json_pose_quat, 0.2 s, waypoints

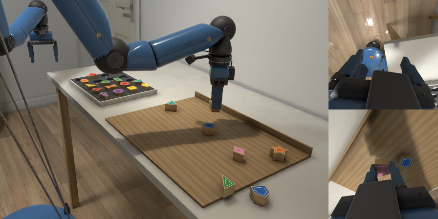R 520 -419 83, 0 0 -100, -74 -67 0, 33. L 355 447 68, 0 0 -100, 87 -50 0, 94. Base. Camera -227 -974 462, 63 66 -41, 73 -68 2
{"right": {"position": [0.520, -0.419, 0.083], "rotation": [0.001, 0.913, -0.408, 0.003], "gripper": 0.033}, "left": {"position": [0.355, 0.447, 0.068], "rotation": [0.000, 0.865, 0.502, 0.000], "gripper": 0.094}, "base": [0.000, 0.000, 0.000]}

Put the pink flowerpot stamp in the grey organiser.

{"right": {"position": [0.512, -0.355, 0.082], "rotation": [0.000, 0.959, -0.285, -0.001], "gripper": 0.031}, "left": {"rotation": [0.001, 0.869, 0.495, 0.002]}}
